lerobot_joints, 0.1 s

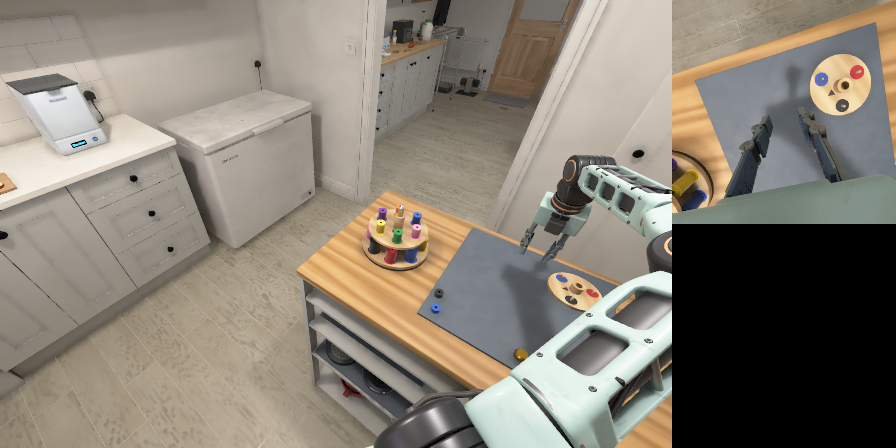R joints -97 -69 -117 63 -64 68 27, 422 -564 990, 10 -14 -98, -80 -60 1, 44. Torso joints 438. Base. Camera 2 115 1583, 74 -18 -65, -24 -97 0
{"j1.pos": -97.3, "j2.pos": -69.1, "j3.pos": -117.1, "j4.pos": 63.4, "j5.pos": -63.5, "j6.pos": 68.4, "j7.pos": 26.6, "grip.pos": 32, "t1.pos": 437.5, "forward.pos": 0.0, "left.pos": 0.0, "turn_left.pos": 0.0}

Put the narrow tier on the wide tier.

{"j1.pos": -95.2, "j2.pos": -71.3, "j3.pos": -117.7, "j4.pos": 58.7, "j5.pos": -63.6, "j6.pos": 68.7, "j7.pos": 22.3, "grip.pos": 32, "t1.pos": 437.6, "forward.pos": 0.0, "left.pos": 0.0, "turn_left.pos": 0.0}
